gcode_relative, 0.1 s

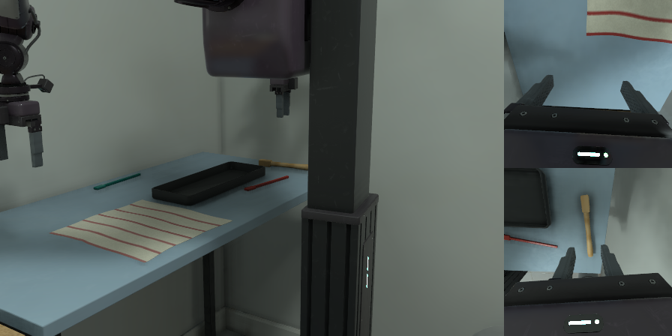R 270 -654 184, 0 0 -100, -1 -100 0, 41. L 534 188 191, 0 0 -100, -99 17 0, 110. Base. Camera -403 1057 461, 40 -88 -24, -91 -42 -1

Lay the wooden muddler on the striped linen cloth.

T1 G91 G1 X0.3 Y-0.1 Z-9.9
T2 G91 G1 X0.3 Y0.0 Z-10.1
